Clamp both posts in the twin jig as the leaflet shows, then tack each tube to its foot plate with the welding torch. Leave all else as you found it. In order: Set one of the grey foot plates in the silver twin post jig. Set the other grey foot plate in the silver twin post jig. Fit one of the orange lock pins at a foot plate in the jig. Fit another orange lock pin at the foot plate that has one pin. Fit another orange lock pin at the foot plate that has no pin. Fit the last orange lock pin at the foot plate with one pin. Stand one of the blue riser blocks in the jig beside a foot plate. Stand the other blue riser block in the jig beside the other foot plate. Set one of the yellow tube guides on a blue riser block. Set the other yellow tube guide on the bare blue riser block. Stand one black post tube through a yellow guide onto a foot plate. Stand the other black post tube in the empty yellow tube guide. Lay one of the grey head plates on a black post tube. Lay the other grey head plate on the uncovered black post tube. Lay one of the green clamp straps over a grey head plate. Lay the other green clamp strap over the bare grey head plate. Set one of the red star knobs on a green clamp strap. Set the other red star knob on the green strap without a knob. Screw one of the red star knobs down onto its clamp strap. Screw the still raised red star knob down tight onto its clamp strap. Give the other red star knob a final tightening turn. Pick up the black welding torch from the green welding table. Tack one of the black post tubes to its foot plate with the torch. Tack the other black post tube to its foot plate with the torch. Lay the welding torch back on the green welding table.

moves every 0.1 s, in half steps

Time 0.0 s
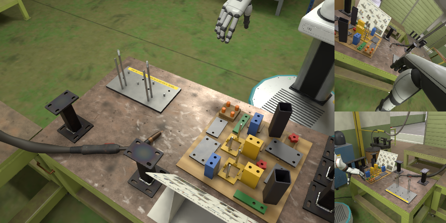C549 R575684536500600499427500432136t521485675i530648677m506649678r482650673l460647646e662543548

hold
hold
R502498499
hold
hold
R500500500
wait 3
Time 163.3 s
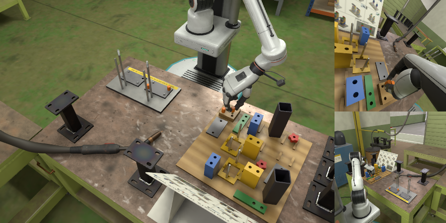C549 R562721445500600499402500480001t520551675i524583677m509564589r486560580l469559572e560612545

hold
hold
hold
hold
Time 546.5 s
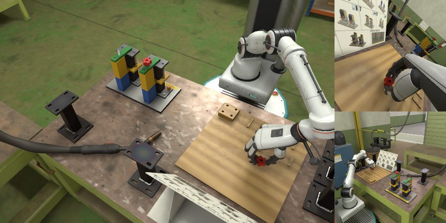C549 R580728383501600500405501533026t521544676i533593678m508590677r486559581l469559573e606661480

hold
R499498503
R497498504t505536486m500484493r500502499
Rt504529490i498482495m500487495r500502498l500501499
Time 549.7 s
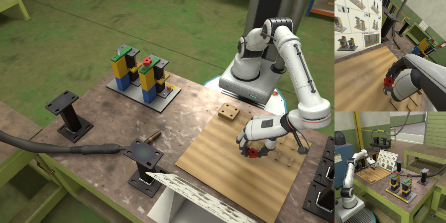C549 R571722391501600499406501533026t521543676i533592678m508590677r486561579l469559572e602652488

R432454565t506538485i497477492m500484493
R426450567
R426450567
R426452567
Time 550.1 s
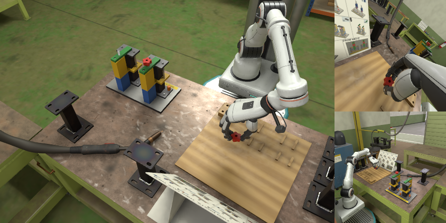C549 R555713404501600499406501533026t522544676i534592678m509589677r486561579l469559572e597642501

R428452567
R428452567
R428450567
R428450567
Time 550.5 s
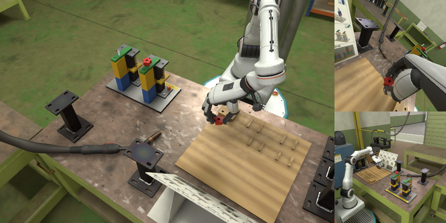C549 R539703418501600499406501533026t522544676i534592678m509589677r486561579l469559572e593635513

R425450566
R425452566499500503500
R425452566
R426452567
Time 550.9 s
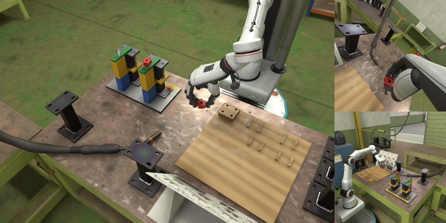C549 R522693432501600498406501533026t522544676i534592678m509589677r486561579l469559572e591632523

R425454566
R425454566502498504500
R427454565
R426454567499498503500
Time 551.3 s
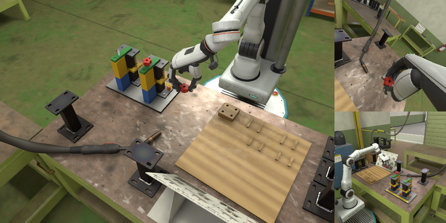C549 R506683446500600499405501532026t522544676i534592678m509589677r486561579l469559572e590630529

R426456567
R423456567
R423462567501498502500
R421472570
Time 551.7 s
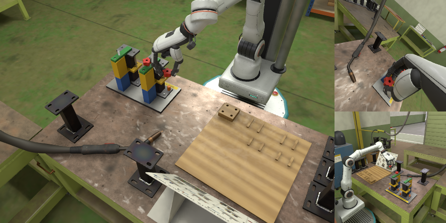C549 R489674460501600498405501530026t522544676i534592678m509589677r486561579l469559572e587630533

R423482574
R423488574
R423490574
R420490573
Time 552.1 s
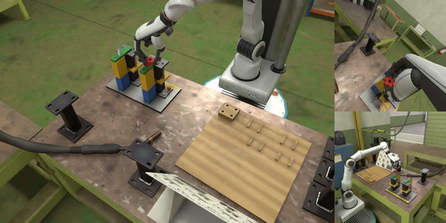C549 R472671475501600498405501530026t522544676i534592678m509589677r486561579l469559572e582631534

R420490573
R421492575
R423492574
R421492575
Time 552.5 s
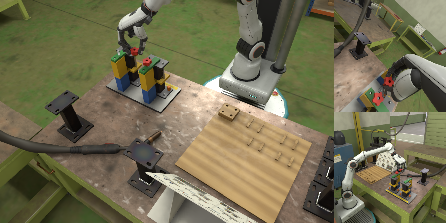C549 R454670490501600498405501530026t522544676i534592678m509589677r486561579l469559572e574633534

R422494572
R428496567
R440498559
R454502543
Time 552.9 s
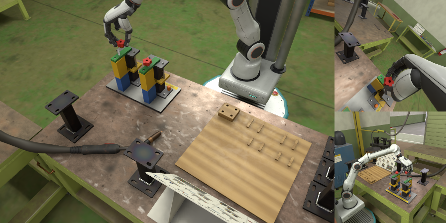C549 R438669504501600498405501530026t522544676i534592678m509589677r486561579l469559572e562637535

R471508528
R488516512
R497520504
R502514499
